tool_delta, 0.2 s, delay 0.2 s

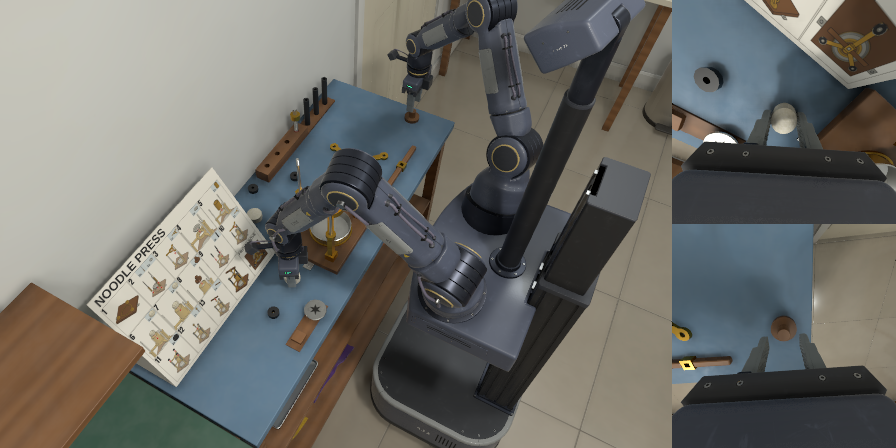R 234 1209 1350, 0 100 0, 48 0 88, 44. L -121 1255 754, 0 100 0, -2 0 100, 36. Base. Camera 2077, -1 81 59, 100 1 0

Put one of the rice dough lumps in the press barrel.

R500500500 L499499496500500500496
